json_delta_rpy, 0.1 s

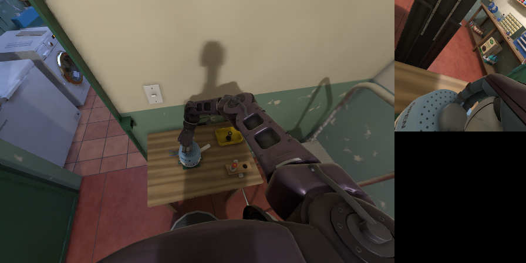R 461 -52 163, 0 0 -100, -81 58 0, 32, tips 12 16 104, 20 61 105, 4 60 105, -9 35 47, -18 35 43. Base. Head -13 56. Camera 122 -17 796, 55 -12 -83, -22 -98 0

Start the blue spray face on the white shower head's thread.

{"arm": {"position": {"x": 0.1, "y": 0.4, "z": -0.4}, "rotation": {"roll": 0.0, "pitch": 0.1, "yaw": -11.5}, "grip": 0.21}}
